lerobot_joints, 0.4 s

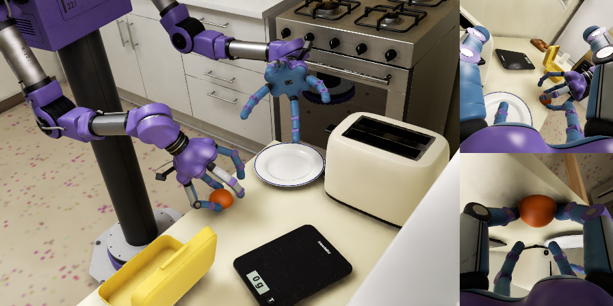R joints 13 1 93 45 -91 -48, 678 -188 39, 48 29 -83, 14 91 39, 82, tips 0 -52 178, 54 2 179, 0 50 178, -50 0 178. L joints 30 -1 64 106 -82 105, 749 3 204, 36 -93 -8, -21 -17 96, 195, tips 0 110 179, 110 0 179, 0 -110 179, -110 0 179. Camera 1239 -896 832, -49 64 -60, 84 54 -11
{"right_j1.pos": 13.4, "right_j2.pos": 0.9, "right_j3.pos": 92.8, "right_j4.pos": 45.1, "right_j5.pos": -91.4, "right_j6.pos": -48.1, "right_grip.pos": 42, "right_thumb_x.pos": 0.0, "right_thumb_y.pos": -52.0, "right_thumb_z.pos": 178.4, "right_index_x.pos": 54.2, "right_index_y.pos": 2.2, "right_index_z.pos": 178.5, "right_middle_x.pos": 0.0, "right_middle_y.pos": 49.7, "right_middle_z.pos": 177.9, "right_ring_x.pos": -49.7, "right_ring_y.pos": 0.0, "right_ring_z.pos": 177.9, "left_j1.pos": 29.8, "left_j2.pos": -0.7, "left_j3.pos": 64.4, "left_j4.pos": 106.3, "left_j5.pos": -81.7, "left_j6.pos": 104.7, "left_grip.pos": 100, "left_thumb_x.pos": 0.0, "left_thumb_y.pos": 109.8, "left_thumb_z.pos": 178.8, "left_index_x.pos": 109.8, "left_index_y.pos": 0.0, "left_index_z.pos": 178.8, "left_middle_x.pos": 0.0, "left_middle_y.pos": -109.8, "left_middle_z.pos": 178.8, "left_ring_x.pos": -109.9, "left_ring_y.pos": 0.0, "left_ring_z.pos": 178.8}

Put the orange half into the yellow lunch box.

{"right_j1.pos": 13.4, "right_j2.pos": 0.9, "right_j3.pos": 92.7, "right_j4.pos": 45.1, "right_j5.pos": -91.3, "right_j6.pos": -48.2, "right_grip.pos": 31, "right_thumb_x.pos": 0.0, "right_thumb_y.pos": -46.0, "right_thumb_z.pos": 177.4, "right_index_x.pos": 43.2, "right_index_y.pos": -1.8, "right_index_z.pos": 176.5, "right_middle_x.pos": 0.0, "right_middle_y.pos": 43.7, "right_middle_z.pos": 176.9, "right_ring_x.pos": -43.7, "right_ring_y.pos": 0.0, "right_ring_z.pos": 176.9, "left_j1.pos": 29.8, "left_j2.pos": -0.7, "left_j3.pos": 64.4, "left_j4.pos": 106.3, "left_j5.pos": -81.7, "left_j6.pos": 104.7, "left_grip.pos": 100, "left_thumb_x.pos": 0.0, "left_thumb_y.pos": 109.8, "left_thumb_z.pos": 178.8, "left_index_x.pos": 109.9, "left_index_y.pos": 0.0, "left_index_z.pos": 178.8, "left_middle_x.pos": 0.0, "left_middle_y.pos": -109.9, "left_middle_z.pos": 178.8, "left_ring_x.pos": -109.9, "left_ring_y.pos": 0.0, "left_ring_z.pos": 178.8}
